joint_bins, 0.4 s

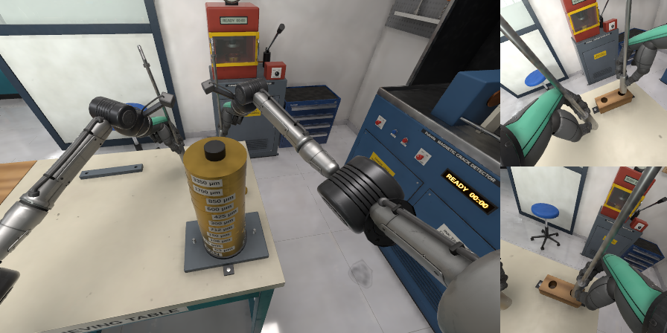R joints 69 5 -36 49 33 -62 33, 727 -42 920, 1 32 -95, 100 -4 0, 13, tips 15 30 124, 24 59 125, 6 58 125, -10 43 56, -22 42 51. L joints 57 24 -39 80 40 -68 40, 659 98 926, 2 -35 -94, -100 -3 -1, 12, tips 15 -34 124, 24 -62 126, 6 -59 125, -10 -43 56, -22 -42 51. Torso joints 252. Base. Camera 137 -16 1310, 72 -15 -68, -18 -98 2

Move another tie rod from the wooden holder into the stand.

95 166 126 214 146 99 132 0 128 128 128 128 128 128 128 128 128 128 128 128 128 128 128 92 162 135 206 125 109 155 0 128 128 128 128 128 128 128 128 128 128 128 128 128 128 128 128 128 128 128
